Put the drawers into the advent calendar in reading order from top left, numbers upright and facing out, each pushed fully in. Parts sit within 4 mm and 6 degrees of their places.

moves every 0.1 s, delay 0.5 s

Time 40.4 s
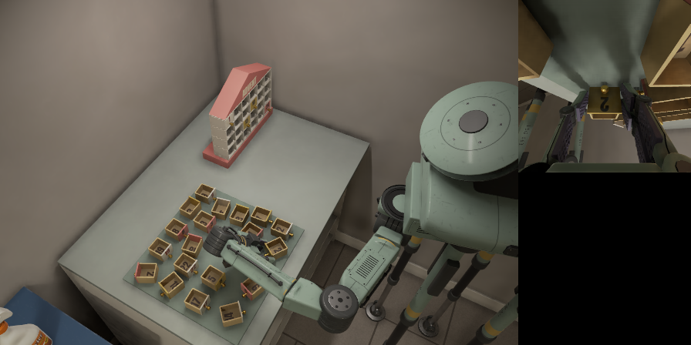C550 R501803423554579530452500588049e545758357

R500485500
R500471501500499500500e501485502
R501459508500495500500e502478503
R501456517500490500500e504476503
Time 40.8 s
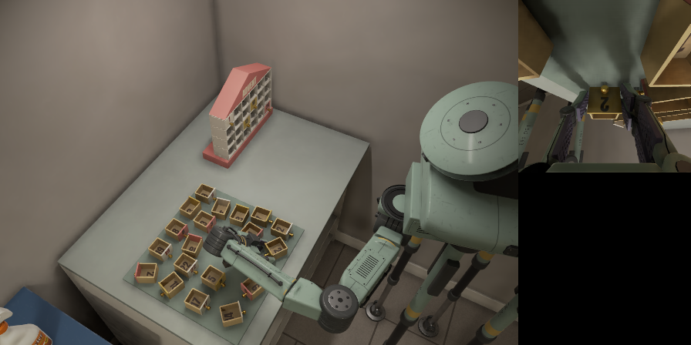C550 R501803423554579530452500588049e545758357

R501467525500486499500e505480502
R501482530500483499500e506486500
R501489532501481499500e507490498
R501490532501480500500
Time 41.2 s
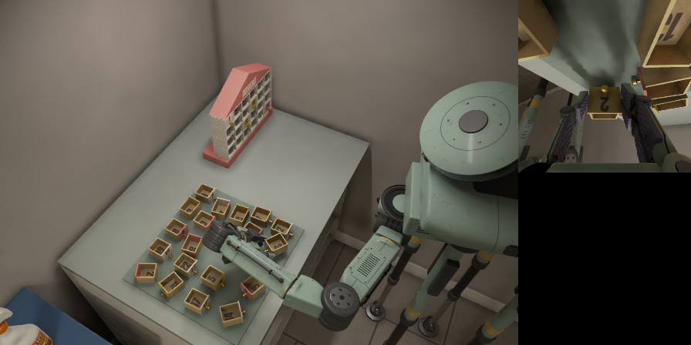C550 R501795424553579530451500587049e545755358

R501491532501480500500e506501495
R501491532500480500500e501512495
R501491533500480500500e500512496
R501490533501480500500e503500498
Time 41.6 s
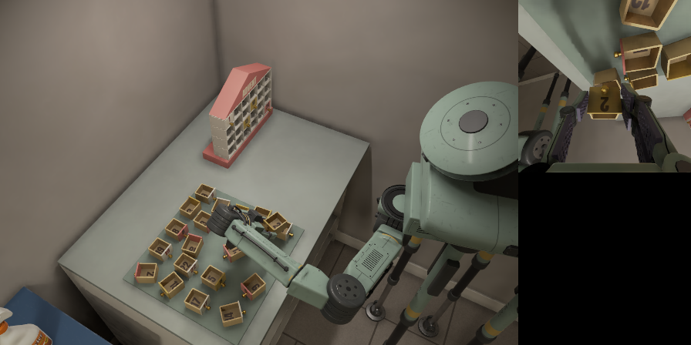C550 R501783435546579540433501574049e546746359

R501490532501481500500e504492500
R501490532501480500500e501496501
R501491532501480500500e501493502
R501491532501481500500e499491504
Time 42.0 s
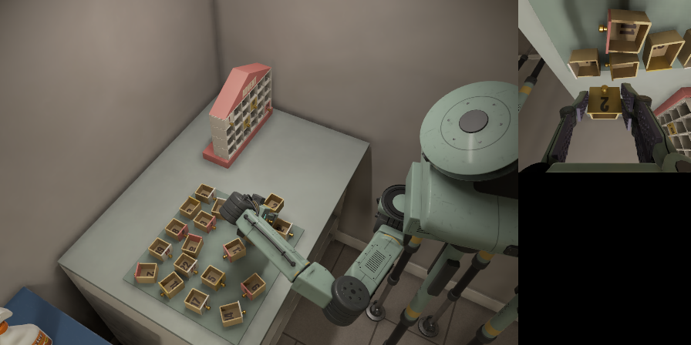C550 R502779448532579552414501552049e548746357

R501490531500481501500e497489506
R500490532500481501500e494489509
R500490532500480500500e491490511
R501491531501481500500e489492513
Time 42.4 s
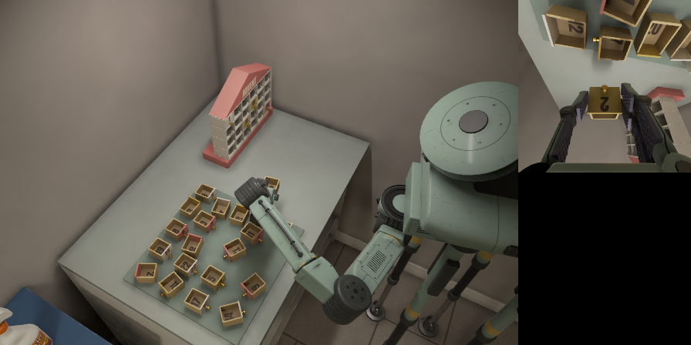C550 R502775462516579559403501525049e549745358

R501490532501480500500e487490516
R501490531500481500500e485489519
R501490532500480500500e483486524
R501491531500481500500e483486526
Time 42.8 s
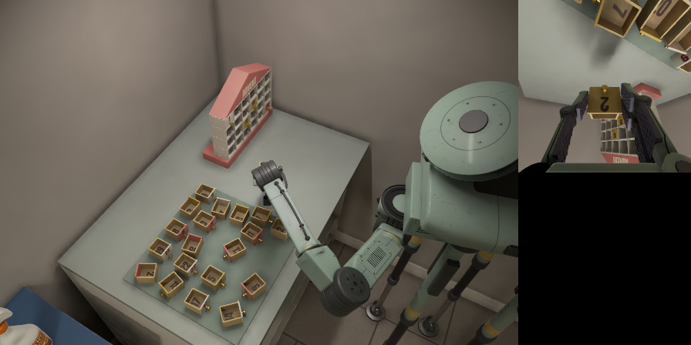C550 R503771476499579561400500498049e547740360

R501491530501481501500e482487530
R501490531501480501500e480488535
R501490531500480500500e479488539
R501490531500480500500e479489544
